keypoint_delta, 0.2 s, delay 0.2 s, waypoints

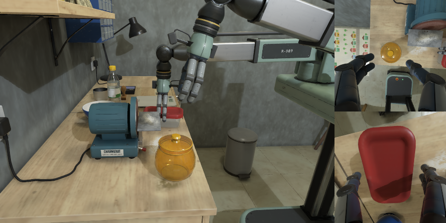R -12 354 895, -1 100 1, -7 1 -100, 126, tips 0 -75 146, 12 74 146, -12 74 146. L 46 166 562, -29 95 -7, -8 5 100, 69, tips 0 44 145, 12 -43 147, -12 -43 146. Camera 418, 1 37 93, 100 -2 0

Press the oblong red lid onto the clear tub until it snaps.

R507443509t500500500i500500500m500500500 L500501500500500504501499495t500501500i500499500m500499500
